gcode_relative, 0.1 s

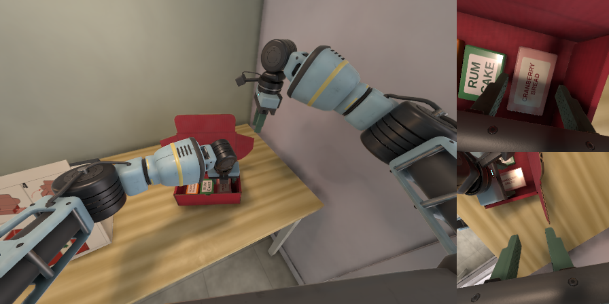R 603 -151 283, 1 14 -99, 99 -10 0, 35. L 554 -29 51, 24 -2 -97, -6 -100 1, 66. Base. Camera 169 -8 573, 73 -7 -68, -10 -100 0

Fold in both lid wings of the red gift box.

T1 G91 G1 X3.3 Y0.3 Z-3.4 A0.2 B0.0 C0.5 S34.6
T2 G91 G1 X-0.1 Y0.4 Z21.6
